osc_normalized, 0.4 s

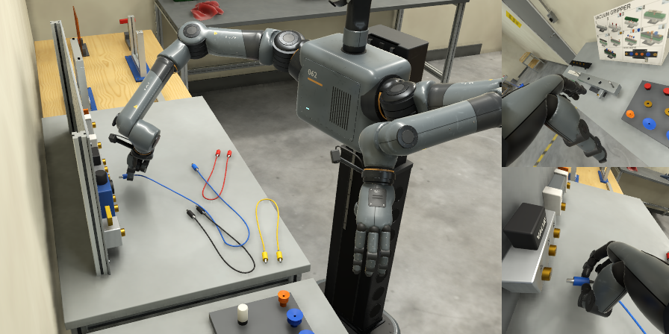R 548 -420 55, 35 -7 -93, -61 -77 -18, 1, tips 16 32 107, 25 56 109, 6 45 63, -14 43 57. L 441 434 303, 0 0 -100, -71 -71 0, 96, tips 17 13 122, 29 -106 123, 6 -107 125, -18 -107 121. Base. Camera 1175 1002 1075, -52 -66 -54, -80 61 2

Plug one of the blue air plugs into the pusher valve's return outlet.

[0.006, -0.003, 0.005, 0.000, 0.000, 0.000, 1.00, -0.008, -0.055, 0.031, 0.000, 0.050, 0.031, 0.000, 0.000, 0.000, -0.001, -0.001, -0.006, 0.000, 0.000, 0.000, 0.000, 0.000, 0.000, -1.00, 0.000, 0.000, 0.000, 0.000, 0.000, 0.000, 0.000, 0.000, 0.000, 0.000, 0.000, 0.000, 0.000, 0.000, 0.000]
